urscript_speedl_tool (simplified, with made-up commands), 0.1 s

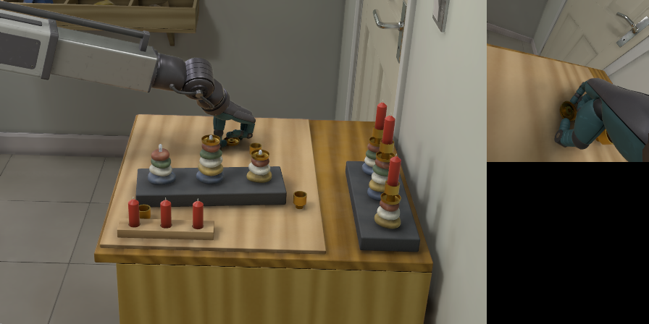R -6 862 1661, 0 100 0, 75 0 66, 13, tips 17 26 104, 17 75 104, 6 33 81, -8 30 73, -17 31 64. Base. Camera 1667, 1 48 88, 100 -3 0

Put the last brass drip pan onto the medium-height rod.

speedl(in_tool([0.000, 0.000, 0.000, 0.00, 0.00, 0.00]), a=5)
rq_move(228)
set_thumb([0.000, 0.000, 0.000])
set_index([0.000, 0.000, 0.000])
set_middle([0.000, -0.007, -0.014])
set_ring([0.001, -0.007, -0.021])
set_little([0.000, 0.000, 0.000])
set_base([0.000, 0.000, 0.00])
